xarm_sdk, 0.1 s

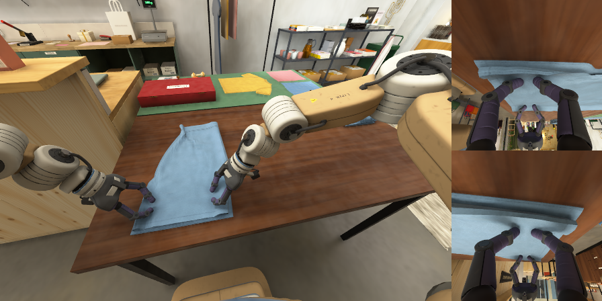R 367 -23 818, 1 50 -86, -100 1 -1, 19, tips 0 -20 146, 0 15 145. L 366 170 818, 1 -50 -86, 100 0 1, 15, tips 0 19 146, 0 -13 145. Base. Camera 117 -14 1247, 71 -13 -69, -18 -98 0
right.set_servo_cartesian([367.0, -22.9, 817.7, -179.4, 30.2, -90.2])
right.set_gripper_position(125)
right.move_thumb(0.0, -20.2, 146.1)
right.move_index(0.0, 15.0, 145.3)
left.set_servo_cartesian([366.1, 170.4, 817.6, 179.4, 30.2, 89.5])
left.set_gripper_position(102)
left.move_thumb(0.0, 18.9, 145.9)
left.move_index(0.0, -12.9, 145.3)
base.move(0.0, 0.0, 0.0)

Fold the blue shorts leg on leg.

right.set_servo_cartesian([354.3, -22.9, 814.5, -180.1, 29.9, -90.4])
right.set_gripper_position(127)
right.move_thumb(0.0, -17.9, 145.7)
right.move_index(0.0, 16.5, 145.9)
left.set_servo_cartesian([354.1, 170.9, 815.2, 179.9, 30.1, 89.7])
left.set_gripper_position(106)
left.move_thumb(0.0, 17.3, 145.5)
left.move_index(0.0, -14.8, 146.2)
